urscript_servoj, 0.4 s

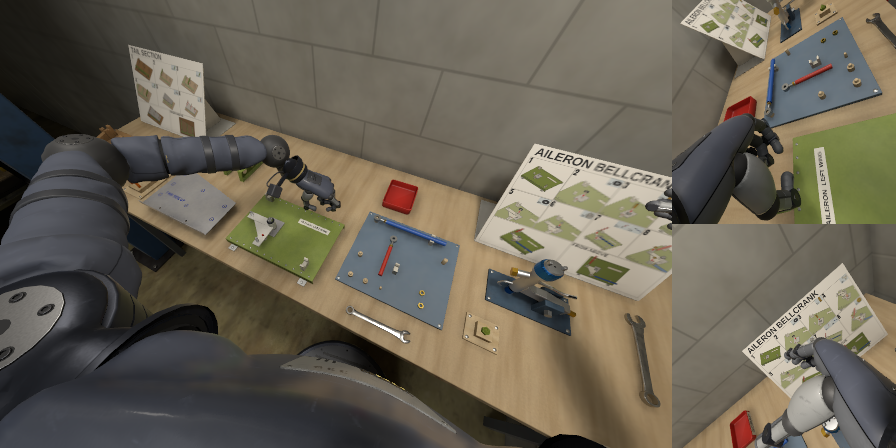R joints -10 58 44 131 -110 76 -81, 462 -384 359, 58 69 -43, 63 -72 -29, 96, tips 15 -12 123, 21 106 124, 4 106 125, -13 107 122, -28 104 102. L joints 78 54 -98 98 108 -45 -47, 501 182 78, -1 0 -100, -21 98 1, 15, tips 18 -26 106, 17 -68 108, 6 -44 74, -10 -40 66, -21 -39 60. Torso joints 760. Base. Head 17 56. Camera 118 21 612, 54 16 -83, 29 -96 0
servoj([-0.1776, 1.0201, 0.7691, 2.2801, -1.9204, 1.3182, -1.4119]) # right
rq_move(0) # right
set_thumb([0.015, -0.012, 0.123]) # right
set_index([0.021, 0.106, 0.124]) # right
set_middle([0.004, 0.106, 0.125]) # right
set_ring([-0.013, 0.107, 0.122]) # right
set_little([-0.028, 0.104, 0.102]) # right
servoj([1.3599, 0.9508, -1.7145, 1.7047, 1.8843, -0.7795, -0.8273]) # left
rq_move(216) # left
set_thumb([0.018, -0.026, 0.106]) # left
set_index([0.017, -0.068, 0.108]) # left
set_middle([0.006, -0.044, 0.074]) # left
set_ring([-0.010, -0.040, 0.066]) # left
set_little([-0.021, -0.039, 0.060]) # left
set_torso([0.760])
set_base([0.000, 0.000, 0.0000])
set_head([0.2930, 0.9719])

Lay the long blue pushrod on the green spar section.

servoj([-0.1815, 1.0138, 0.7667, 2.2822, -1.9253, 1.3147, -1.4152]) # right
servoj([1.3332, 0.7714, -1.7244, 1.7994, 1.2243, -0.6701, 0.1700]) # left
set_middle([0.006, -0.044, 0.075]) # left
set_little([-0.022, -0.039, 0.059]) # left
set_torso([0.762])
set_base([0.000, 0.000, 0.0001])
